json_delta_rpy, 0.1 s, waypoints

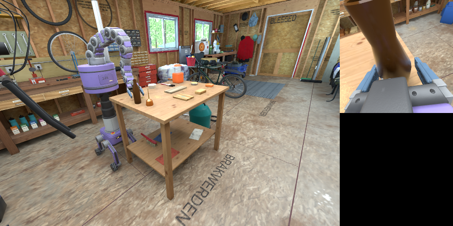R 594 31 936, 83 -25 -50, -28 -96 1, 94. Base. Camera 1571 -631 1289, -62 66 -42, 75 66 -5

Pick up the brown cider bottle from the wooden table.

{"arm": {"position": {"x": 0.1, "y": 0.2, "z": -0.1}, "grip": 0.35}}
